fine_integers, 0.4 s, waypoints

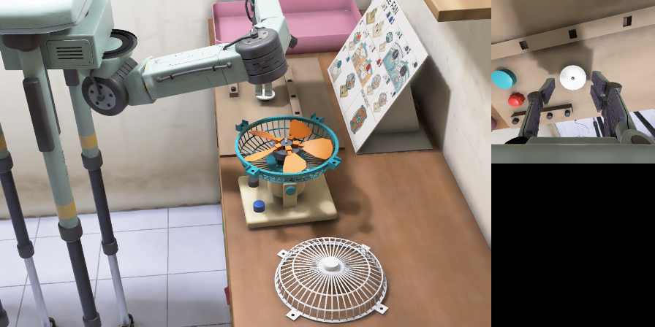R 568 285 60, 0 0 -100, -12 -99 0, 63. Base. Camera 578 -1473 1084, -3 81 -59, 100 2 -3
56810,28540,5951,31350,-1817,-53,6323,0,0,0

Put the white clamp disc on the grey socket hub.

56951,28570,3889,31401,-1800,-34,6323,0,-2,0
